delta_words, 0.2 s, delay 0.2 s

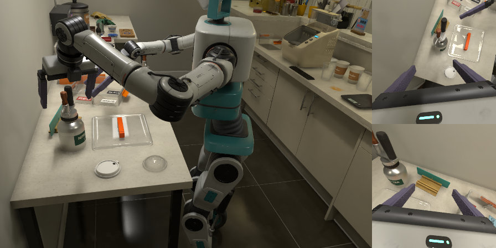R -393 565 1245, -69 63 -35, -46 0 89, 124. L -339 420 837, -28 89 35, 78 1 62, 124. Base. Camera 1521, 4 50 86, 100 -7 0

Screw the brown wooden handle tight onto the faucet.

R left 2 up 1 away 9 tipaway 1 cw 1 L right 20 up 6 near 57 tipaway 6 ccw 27 tipleft 7 B500500500
